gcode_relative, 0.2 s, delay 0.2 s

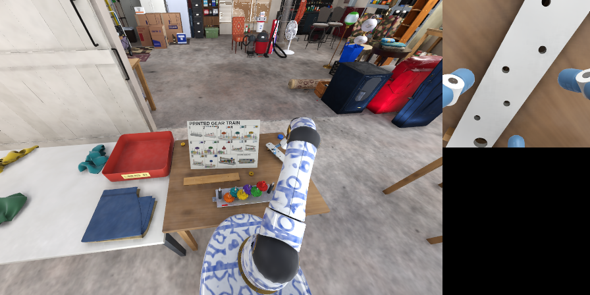R 577 -322 47, 0 -1 -100, -38 92 -1, 85, tips 0 -51 147, 44 26 147, -44 25 147. Base. Camera 19 142 779, 67 -8 -73, -11 -99 0

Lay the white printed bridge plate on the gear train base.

G91 G1 X0.0 Y0.0 Z-5.9 A0.0 B0.0 C0.0 S85.9
